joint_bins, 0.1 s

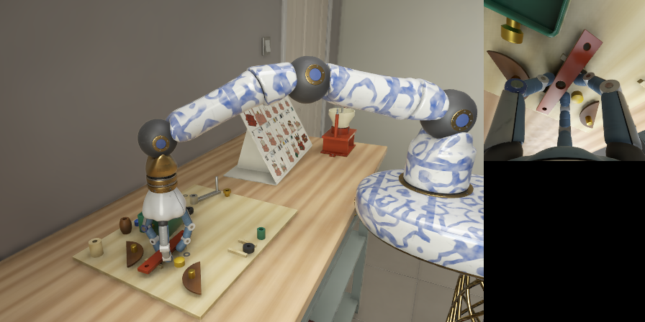R joints -33 69 22 46 -23 67 -134, 541 420 27, 1 0 -100, -100 -7 -1, 33, tips 0 -26 147, 20 13 146, -20 13 146. Torso joints 581. Base. Camera 78 908 475, 46 -81 -35, -87 -49 -2

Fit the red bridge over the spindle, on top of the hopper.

128 125 129 127 129 132 128 32 128 128 128 128 128 128 128 128 128 128 128 128 128
